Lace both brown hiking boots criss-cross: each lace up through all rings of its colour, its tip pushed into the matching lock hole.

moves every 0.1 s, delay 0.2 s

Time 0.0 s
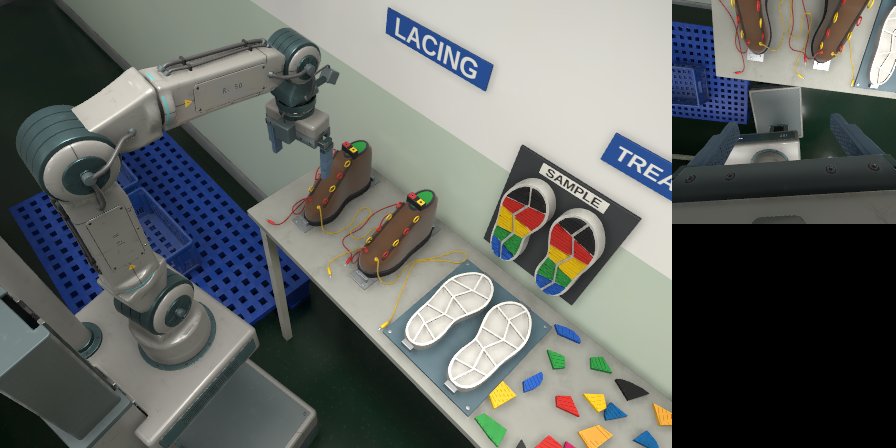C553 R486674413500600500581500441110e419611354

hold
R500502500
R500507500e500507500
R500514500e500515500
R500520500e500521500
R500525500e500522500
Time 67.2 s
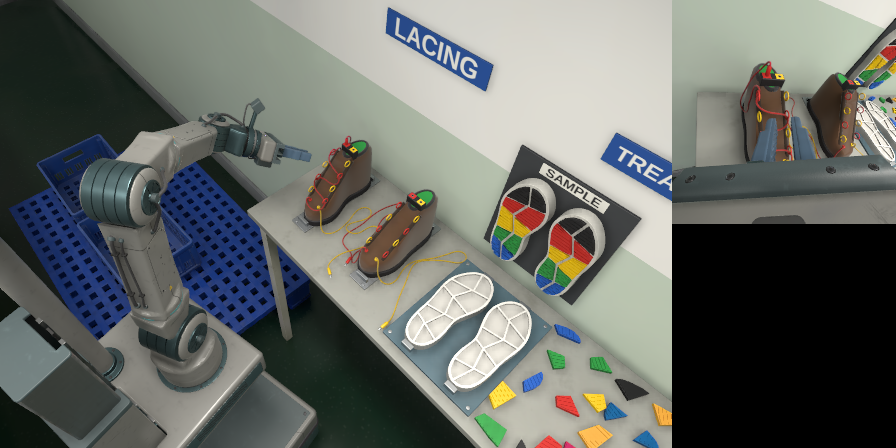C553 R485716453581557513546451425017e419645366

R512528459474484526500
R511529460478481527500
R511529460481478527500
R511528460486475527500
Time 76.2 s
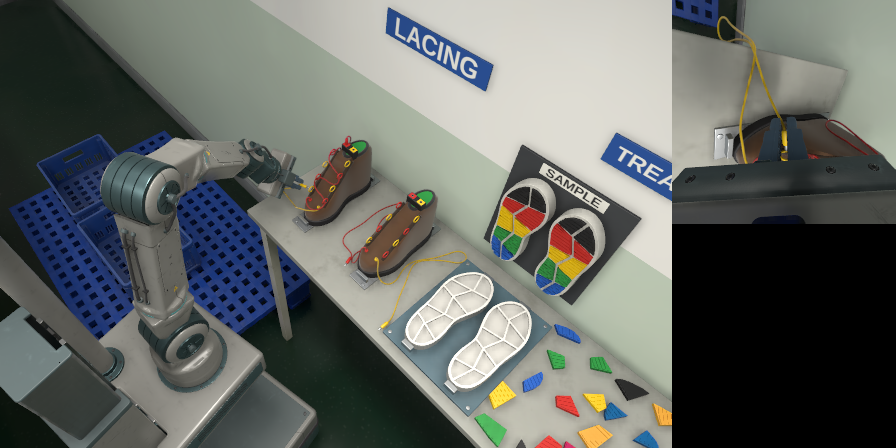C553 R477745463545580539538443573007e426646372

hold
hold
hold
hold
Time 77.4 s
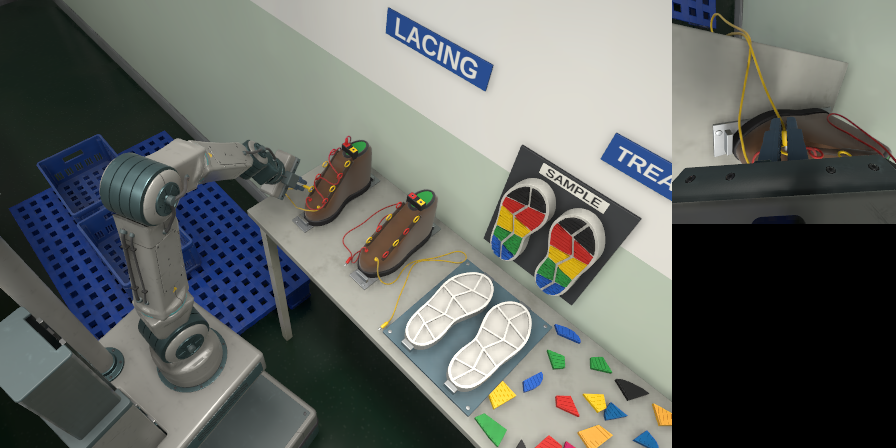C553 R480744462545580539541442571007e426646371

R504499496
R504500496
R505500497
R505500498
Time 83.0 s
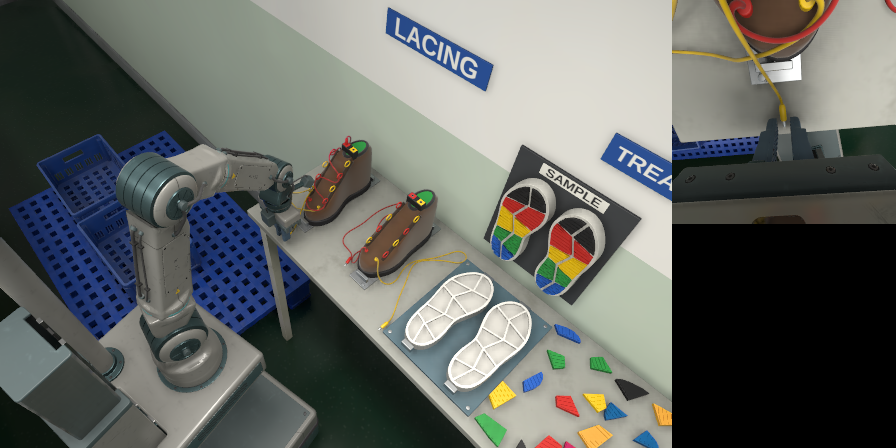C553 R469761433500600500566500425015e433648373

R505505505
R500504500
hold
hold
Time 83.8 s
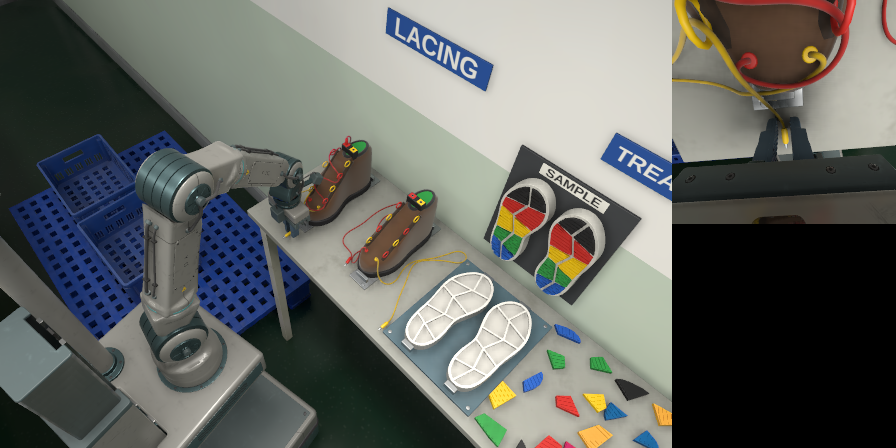C553 R473763436500600500566500425015e437649376

hold
R501500501
R500500501500500500485
R500500500
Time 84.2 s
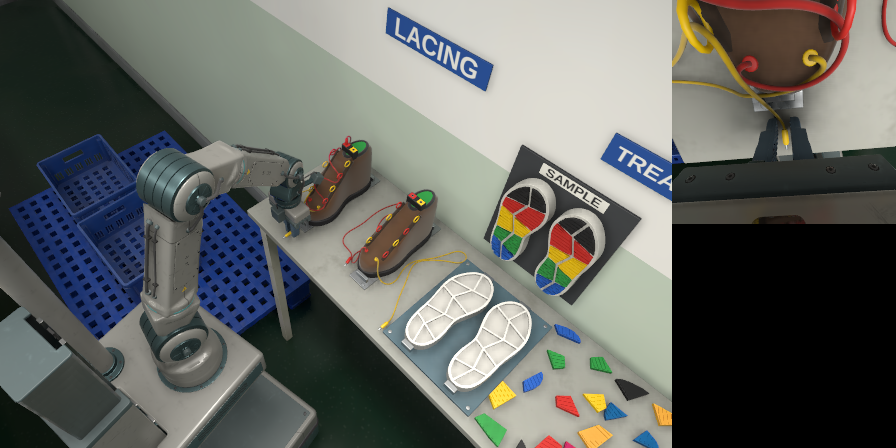C553 R473763437500600500566500425015e438649376

hold
hold
hold
hold
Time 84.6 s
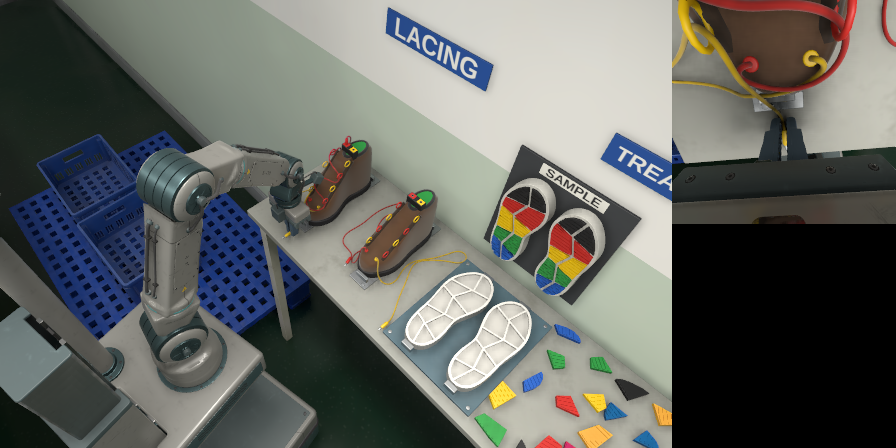C553 R473763437500600500566500425006e438649376

R507490493503504497500
R516479484505510493500
R525467475508516489500
R531460470509520486500
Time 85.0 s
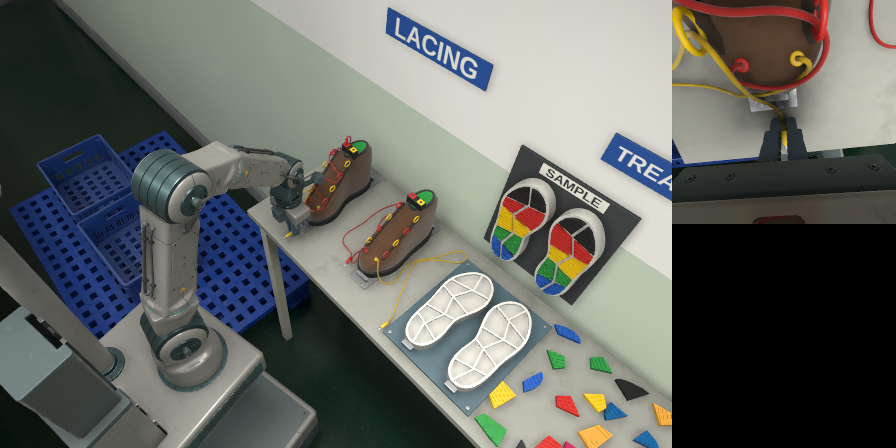C553 R476758433505600503561499421007e433647372

R534454469511520486500
R536453472512518488500
R540453484514516490500
R543454498515515491500
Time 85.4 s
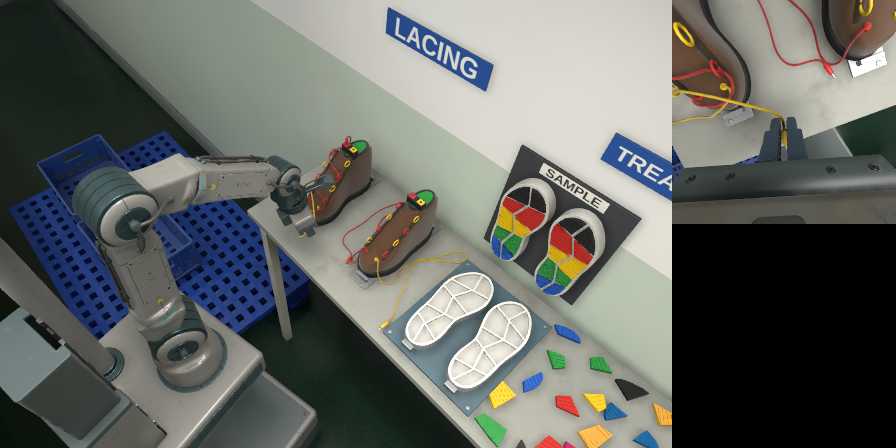C553 R490740421526595514536504407007e416645359

R543457516516514491500
R541463528517514492500
R535473532516511493500
R527484528515510495500
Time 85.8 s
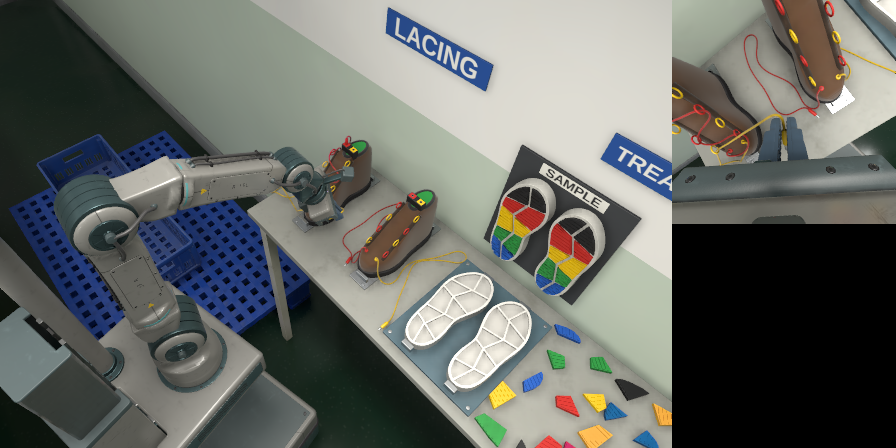C553 R508722425543586528517522404007e415645358

R515498518516517502500
R505510509518525510500
R499517503520529513500
R496519502520529514500
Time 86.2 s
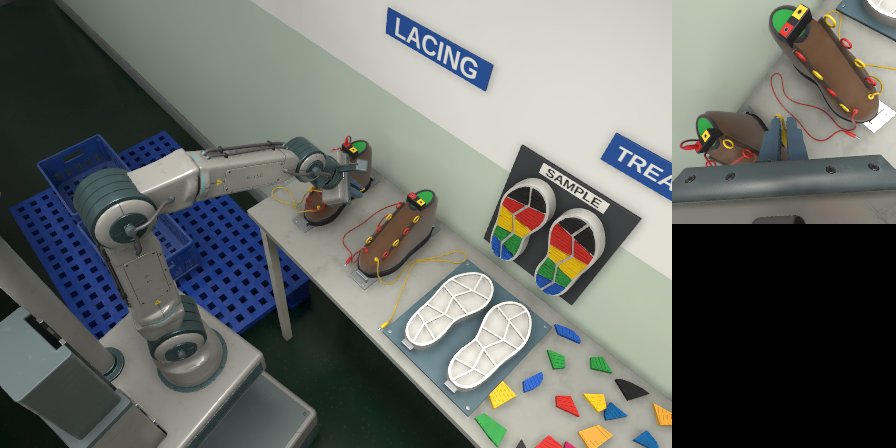C553 R516720433549580535492544411007e420645361

R494518501520529514500
R494517502521529514500
R493516503521529514500
R492517505520527514500
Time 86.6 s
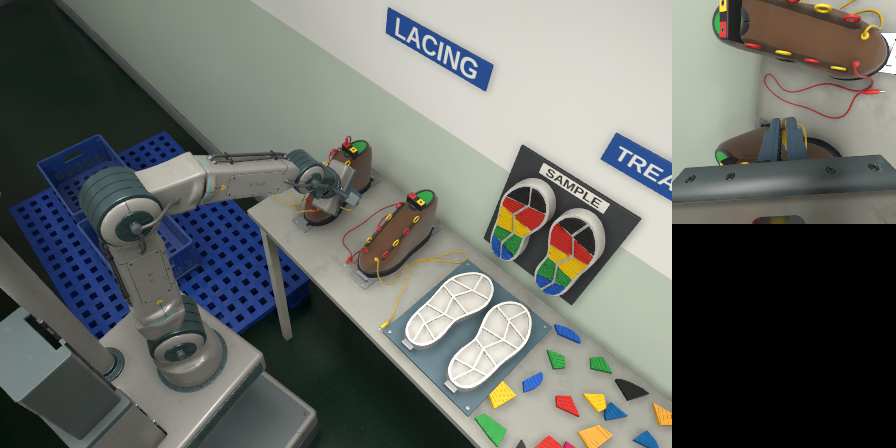C553 R514727434549578538448561441007e421645361

R488519509515518510500
R485520514510509505500
R483518517505503501500
R483514518503500500500
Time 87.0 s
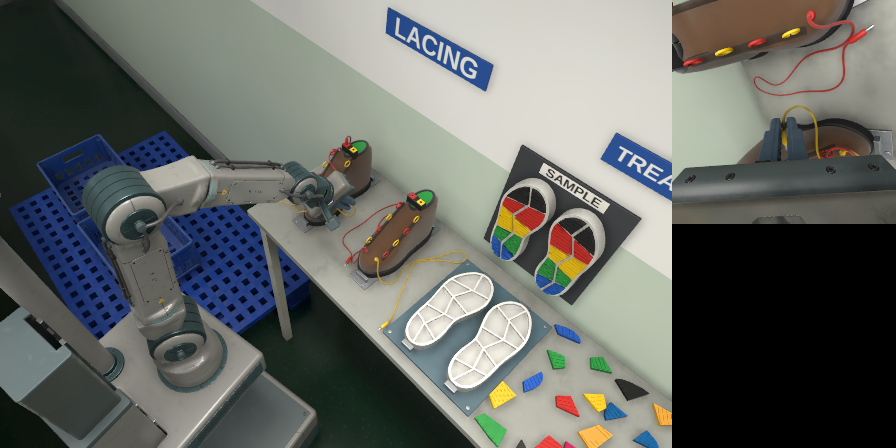C553 R509735438549576542427562473007e423645362

R489508512
hold
hold
hold
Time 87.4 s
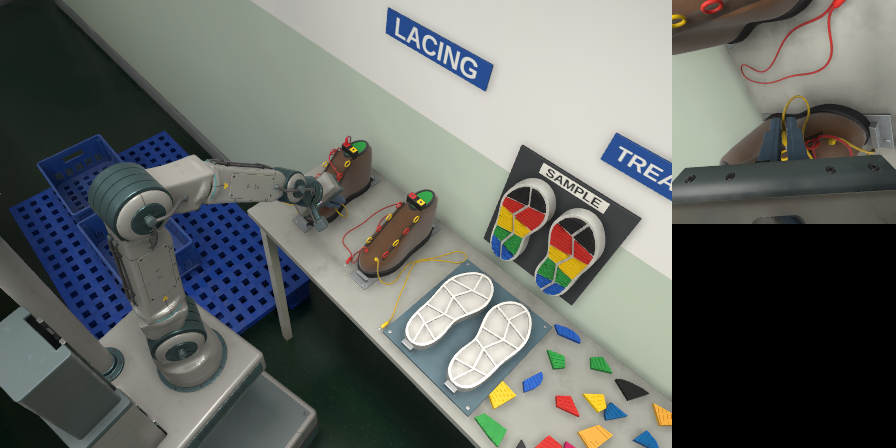C553 R505739443549575544427563475007e424645364

hold
hold
R500499500
R499498501501501500500
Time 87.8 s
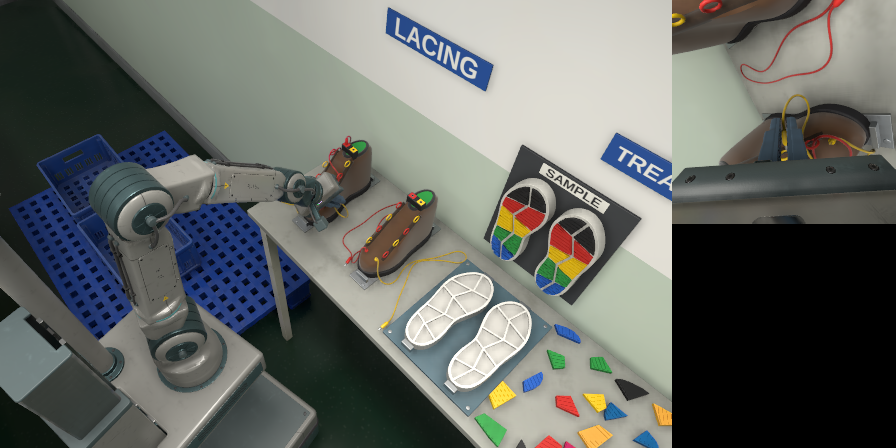C553 R505739443549575544427563475007e424645364

R499498502501502501500
R498498503
R498499505
R497499505
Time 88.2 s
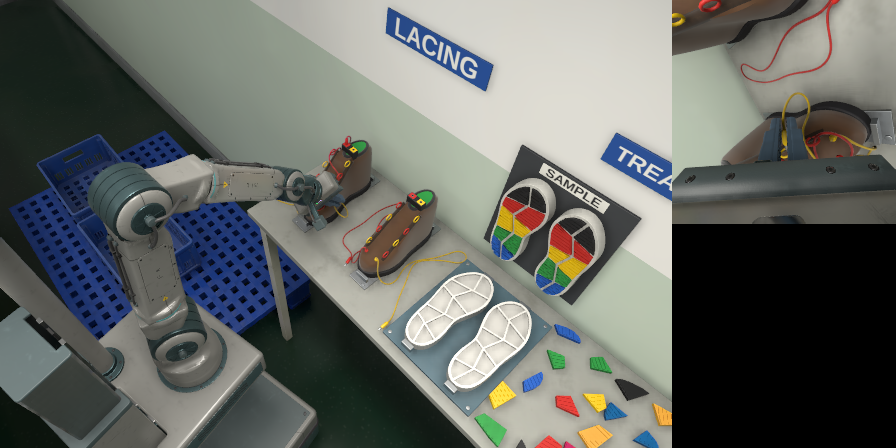C553 R504738444549575544426563477007e424645364

R497499505
R497499505
R497499505
R498499504
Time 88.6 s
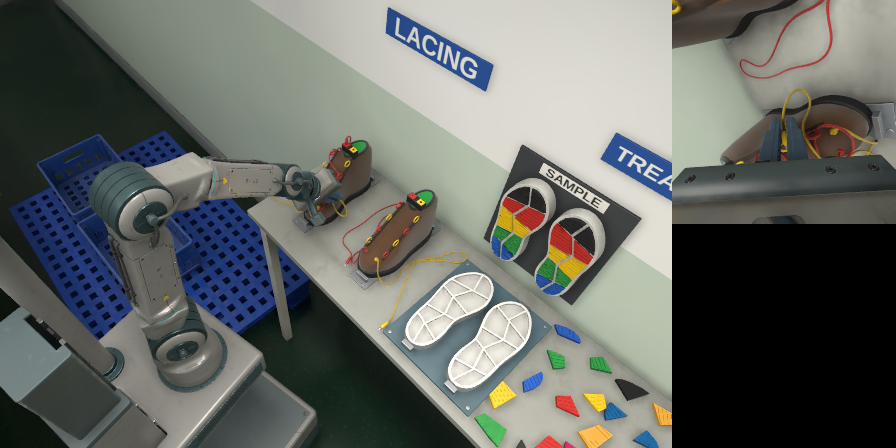C553 R503738446549575544426563476007e424645364

R498499504
R497500505
R498500504
hold
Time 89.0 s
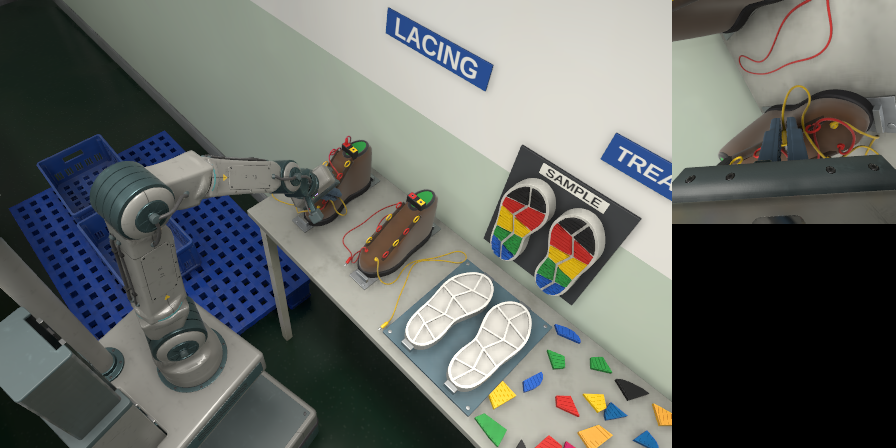C553 R502738448549575544426562477007e425645365

R500500500
hold
R500500500500500500518
hold
hold
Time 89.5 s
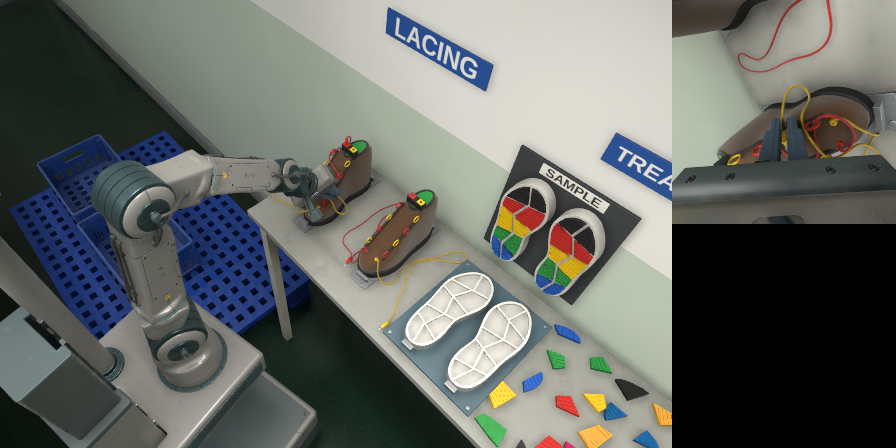C553 R502738448549575544426562476007e425646365

hold
R499500500500499499500
R497498504493489493500
R493496509485477486500
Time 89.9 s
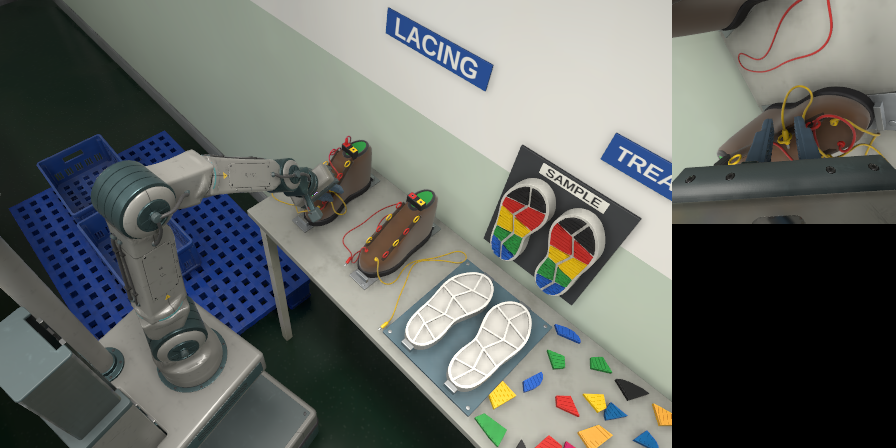C553 R502738448549575544426563476024e425645365

R491498512487480488500
R491501512
R494502508
R497501503500500500475
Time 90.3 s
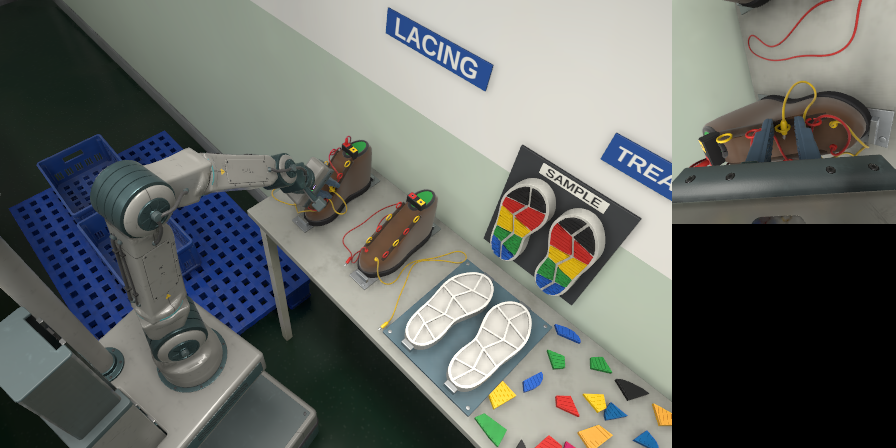C553 R499737452550575544444566451025e425646366

hold
hold
hold
hold
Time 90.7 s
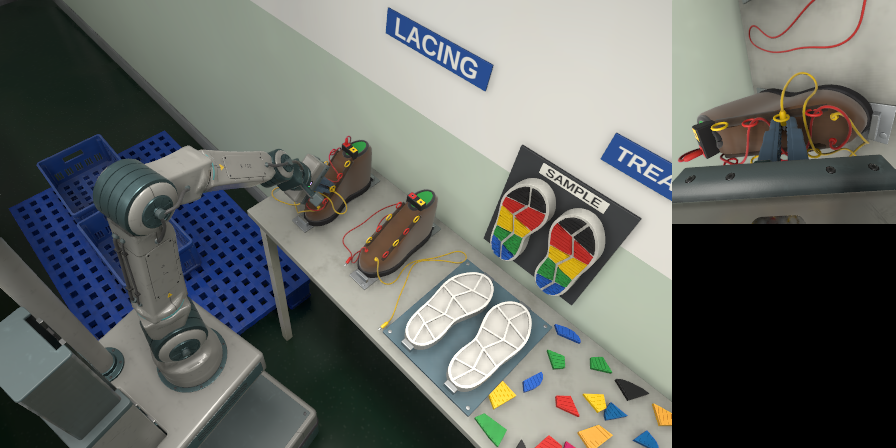C553 R498737454550575544444567451007e425646366

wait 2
R494499505
R488496509498499500500
R484490502491493497500
R482485489484486495500
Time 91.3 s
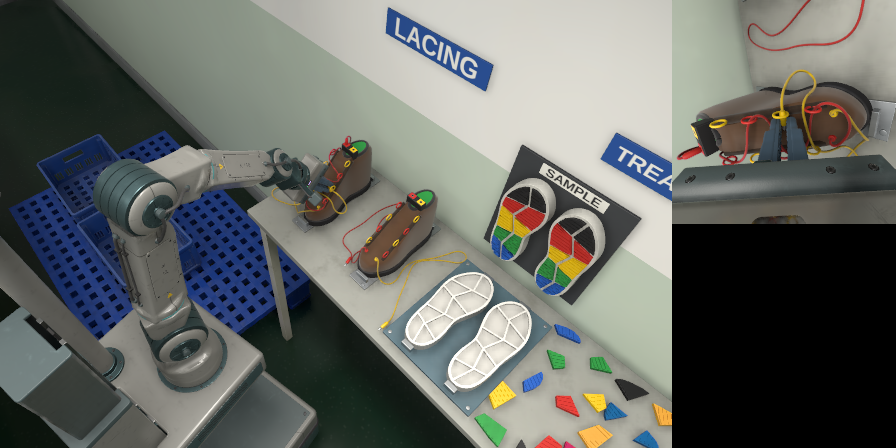C553 R495737456549575544444566450007e425646367

R477491479479479495500
R472503474474475495500
R471514472472470497500
R470521471472467501500
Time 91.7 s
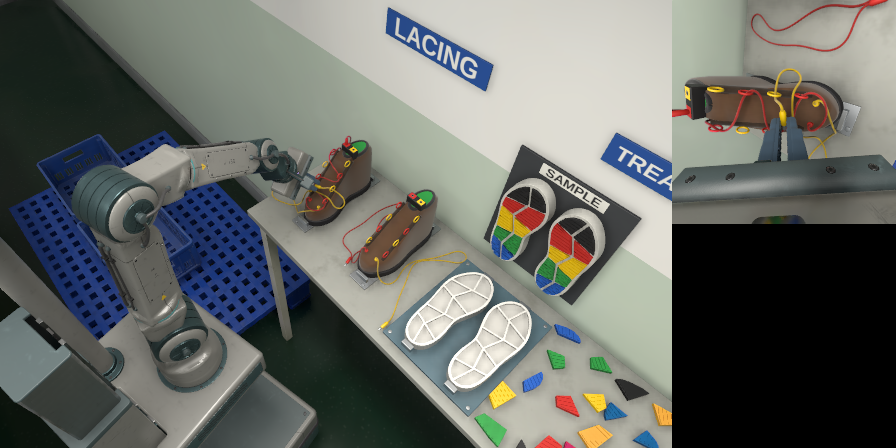C553 R486734448544583533467550420007e417645361

R471525471474465505500
R471526472475463507500
R473529473477461509500
R476532476479460511500
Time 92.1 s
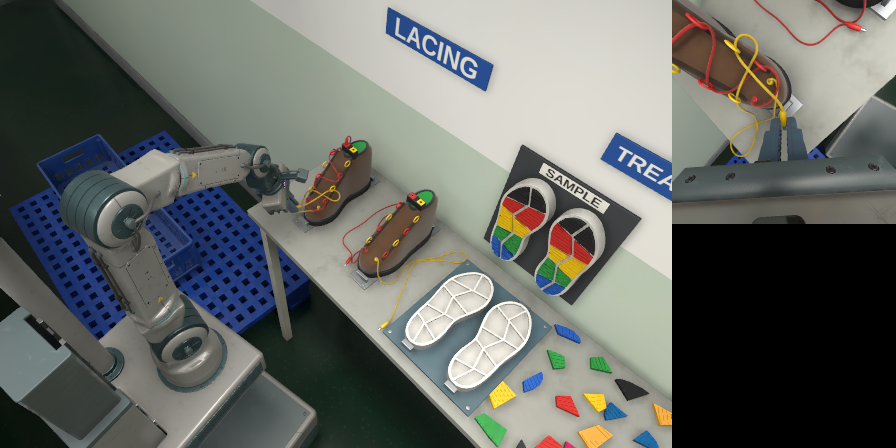C553 R473743436526595518513515402007e416645360

R482533482483463513500
R488531489488469512500
R500524500493481508500
R511516509497492504500
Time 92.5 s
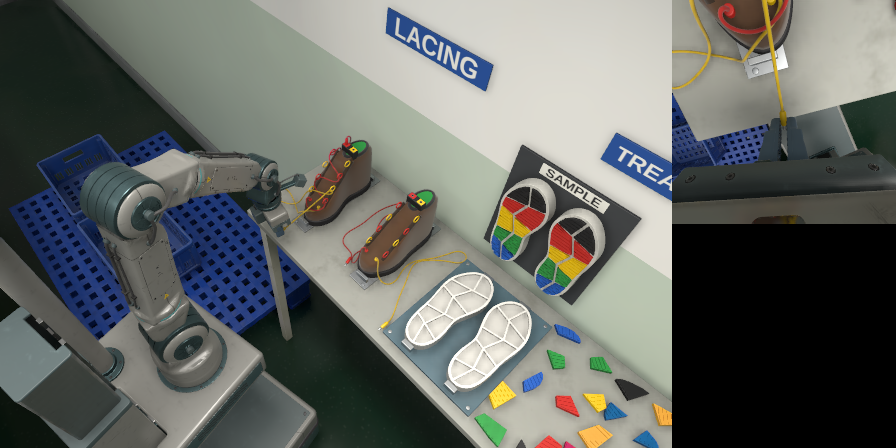C553 R464757429504600502561499421007e424646367

R511509510
R505503504501500500510
R500499500501500500508
R500499500
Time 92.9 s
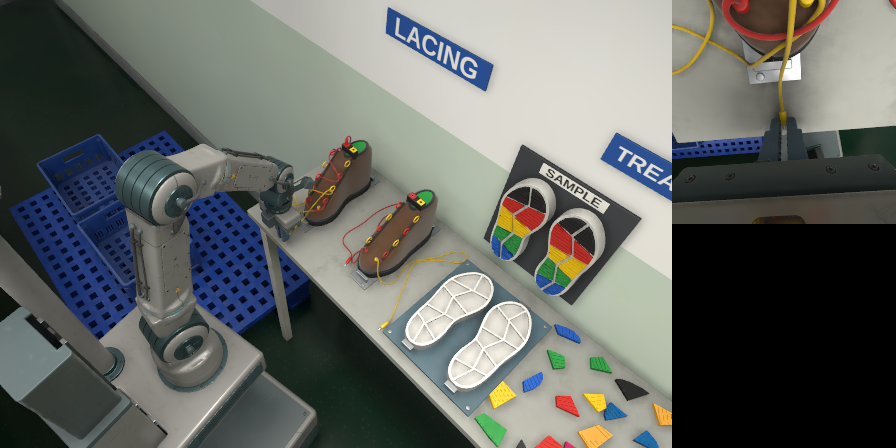C553 R468762432500600500566500425012e431647372

hold
R501500501
R509500508
R517500516
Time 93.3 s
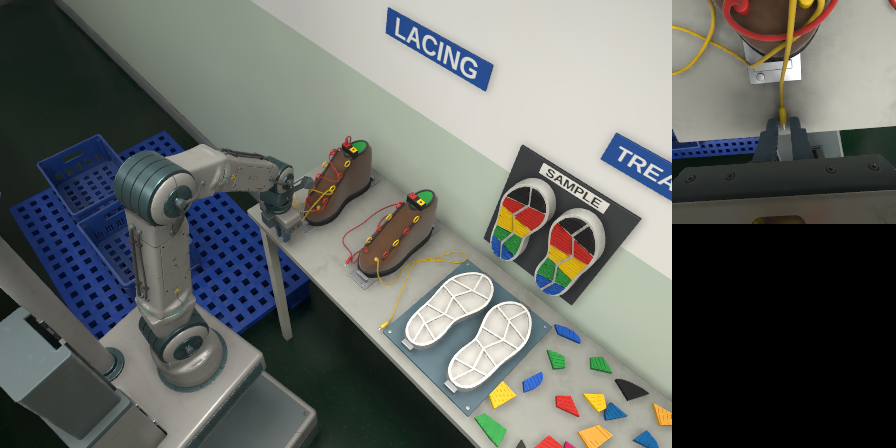C553 R468761432500600500566500425015e431647372

R514502514
R506504506
hold
hold
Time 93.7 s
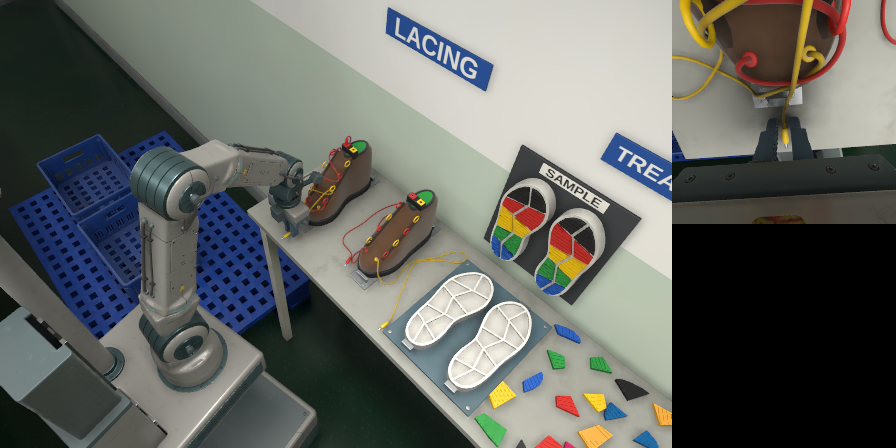C553 R473762436500600500566500425015e436649377

hold
R499500499
R499501498
hold
hold
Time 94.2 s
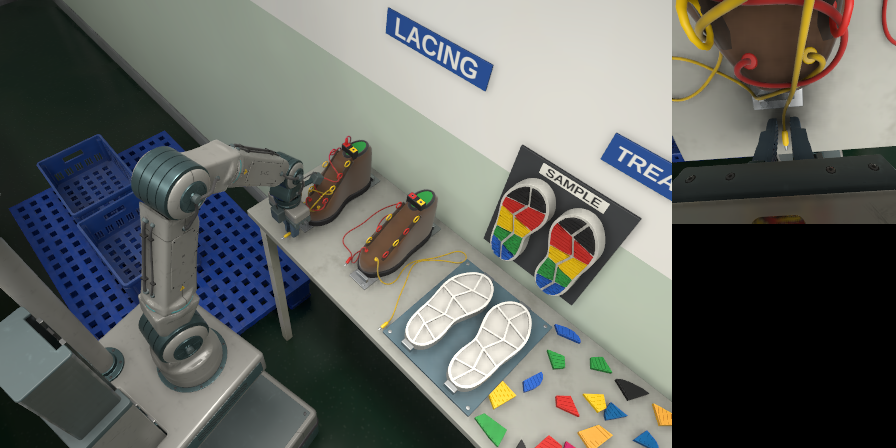C553 R473763436500600500566500425015e436649376

R500500500500500500485
hold
hold
hold
